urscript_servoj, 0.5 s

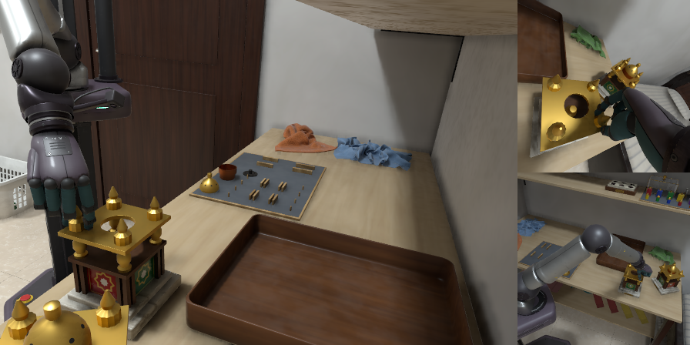R joints 25 50 26 83 -45 16 26, 693 -59 170, 0 0 -100, 100 -1 0, 1, tips 2 35 124, 29 58 126, 6 45 69, -10 41 62, -22 41 56. Torso joints 735. Camera 1263 -113 472, -77 52 -37, 53 84 8
servoj([0.4399, 0.8812, 0.4585, 1.4544, -0.7838, 0.2858, 0.4490])
rq_move(251)
set_thumb([0.002, 0.035, 0.124])
set_index([0.029, 0.058, 0.126])
set_middle([0.006, 0.045, 0.069])
set_ring([-0.010, 0.041, 0.062])
set_little([-0.022, 0.041, 0.056])
set_torso([0.735])

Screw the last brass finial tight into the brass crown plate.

rq_move(255)
set_thumb([0.015, 0.043, 0.121])
set_index([0.020, 0.050, 0.121])
set_middle([0.006, 0.045, 0.068])
set_little([-0.021, 0.041, 0.055])
